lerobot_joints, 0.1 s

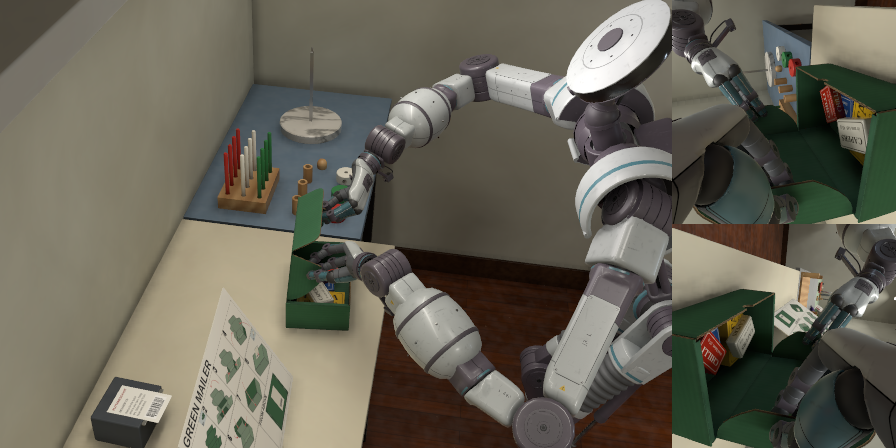R joints 84 60 -75 118 63 -21 -62, 728 -116 978, 85 17 -50, -20 98 -1, 0, tips 22 47 152, 30 66 155, 6 68 152. L joints 52 46 -33 119 61 -43 -75, 727 114 979, 85 -13 -50, 15 99 0, 0, tips 23 -50 151, 30 -68 154, 6 -72 152. Torso joints 467. Base. Camera 635 1609 2243, 3 -80 -60, -100 -6 3
{"right_j1.pos": 84.0, "right_j2.pos": 60.3, "right_j3.pos": -74.6, "right_j4.pos": 117.7, "right_j5.pos": 62.9, "right_j6.pos": -20.9, "right_j7.pos": -61.8, "right_grip.pos": 0, "right_thumb_x.pos": 22.0, "right_thumb_y.pos": 47.4, "right_thumb_z.pos": 152.0, "right_index_x.pos": 29.6, "right_index_y.pos": 65.5, "right_index_z.pos": 155.0, "right_middle_x.pos": 6.0, "right_middle_y.pos": 67.7, "right_middle_z.pos": 152.1, "left_j1.pos": 52.5, "left_j2.pos": 46.0, "left_j3.pos": -33.4, "left_j4.pos": 118.9, "left_j5.pos": 61.5, "left_j6.pos": -43.1, "left_j7.pos": -75.3, "left_grip.pos": 0, "left_thumb_x.pos": 23.2, "left_thumb_y.pos": -50.0, "left_thumb_z.pos": 151.5, "left_index_x.pos": 30.1, "left_index_y.pos": -68.2, "left_index_z.pos": 154.4, "left_middle_x.pos": 5.7, "left_middle_y.pos": -71.9, "left_middle_z.pos": 152.1, "t1.pos": 467.4, "forward.pos": 0.0, "left.pos": 0.0, "turn_left.pos": 0.0}

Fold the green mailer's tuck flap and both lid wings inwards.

{"right_j1.pos": 78.1, "right_j2.pos": 58.8, "right_j3.pos": -69.5, "right_j4.pos": 119.7, "right_j5.pos": 51.2, "right_j6.pos": -24.2, "right_j7.pos": -52.2, "right_grip.pos": 0, "right_thumb_x.pos": 22.8, "right_thumb_y.pos": 62.3, "right_thumb_z.pos": 147.0, "right_index_x.pos": 29.6, "right_index_y.pos": 56.1, "right_index_z.pos": 150.8, "right_middle_x.pos": 5.3, "right_middle_y.pos": 67.0, "right_middle_z.pos": 151.4, "left_j1.pos": 50.7, "left_j2.pos": 44.3, "left_j3.pos": -33.3, "left_j4.pos": 121.1, "left_j5.pos": 54.4, "left_j6.pos": -44.2, "left_j7.pos": -69.9, "left_grip.pos": 0, "left_thumb_x.pos": 22.8, "left_thumb_y.pos": -62.0, "left_thumb_z.pos": 147.0, "left_index_x.pos": 29.5, "left_index_y.pos": -57.1, "left_index_z.pos": 150.0, "left_middle_x.pos": 5.8, "left_middle_y.pos": -72.6, "left_middle_z.pos": 152.3, "t1.pos": 467.0, "forward.pos": 0.0, "left.pos": 0.0, "turn_left.pos": 0.0}
